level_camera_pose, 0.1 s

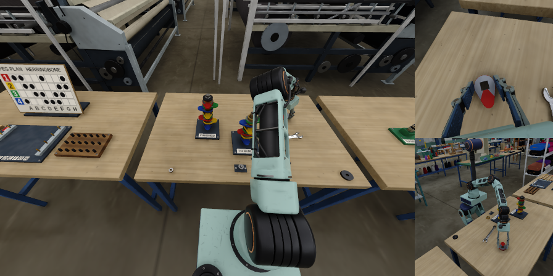R 506 606 682, 43 87 25, 51 0 -86, 55. Base. Camera 1487, 0 78 62, 100 0 0
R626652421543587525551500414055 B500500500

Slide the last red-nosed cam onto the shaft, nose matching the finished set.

R622644418540587529558500418051
